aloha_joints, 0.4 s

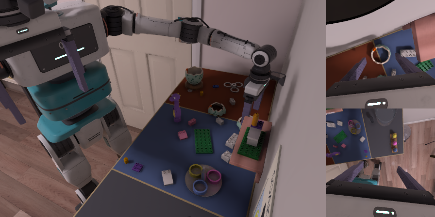R joints 141 34 -108 96 132 -98 58, 390 -153 1212, 0 0 -100, 0 -100 0, 128. L joints 74 44 -75 46 79 -85 6, 577 459 863, 0 0 -100, 10 -100 0, 111. Torso joints 384. Base. Camera 829 -240 1472, -58 52 -63, 71 70 -8
[1.299, 0.774, -1.307, 0.804, 1.386, -1.485, 0.111, 0.87, 2.463, 0.586, -1.890, 1.672, 2.310, -1.716, 1.021, 1.00, 0.384, 0.000, 0.000, 0.000]

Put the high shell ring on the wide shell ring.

[1.233, 0.729, -1.297, 0.723, 1.380, -1.411, 0.073, 0.84, 2.463, 0.586, -1.890, 1.672, 2.310, -1.716, 1.021, 1.00, 0.384, 0.000, 0.000, 0.000]
